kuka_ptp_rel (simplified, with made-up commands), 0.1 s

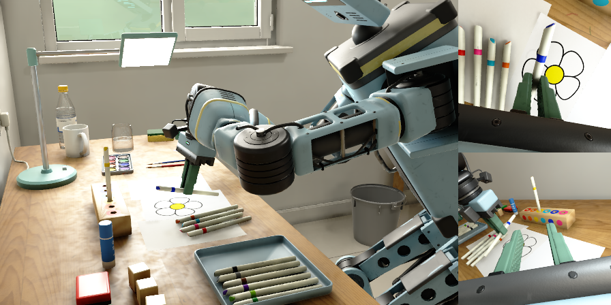R joints 61 18 -16 100 -93 54 -48, 600 -67 129, 41 91 -6, 91 -41 -1, 34. L joints 109 30 -75 102 63 -101 -80, 561 144 61, 24 12 -96, 55 -83 3, 10. Torso joints 292. Base. Camera 363 1164 461, 9 -95 -29, -100 -9 -1

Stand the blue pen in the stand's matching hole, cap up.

L: PTP_REL {A1 1.29, A2 -0.73, A3 -2.01, A4 1.21, A5 -5.04, A6 -0.16, A7 0.47}
L: GRIP(0.0)
